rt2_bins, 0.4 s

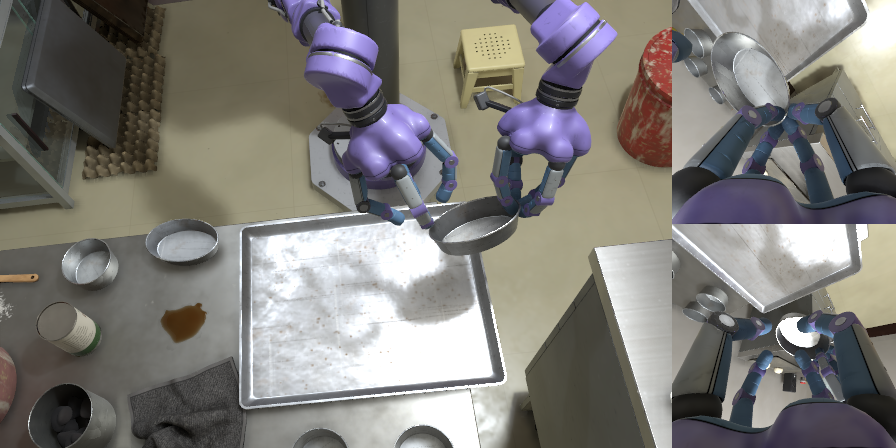R 778 -92 266, 40 30 -87, -13 95 27, 56, tips 0 -37 179, 39 0 179, 0 38 179, -39 0 179. L 797 74 222, 40 -29 -87, -91 0 -42, 11, tips 0 17 177, 10 -1 179, -3 -13 176, -4 2 176. Camera 1230 -235 1094, -48 1 -88, 20 97 -10

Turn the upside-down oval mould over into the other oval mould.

0 139 130 107 144 121 136 200 128 133 128 124 128 128 128 123 128 133 128 128 128 128 128 128 128 128 255 128 128 128 128 127 128 128 128 128 128 128 128
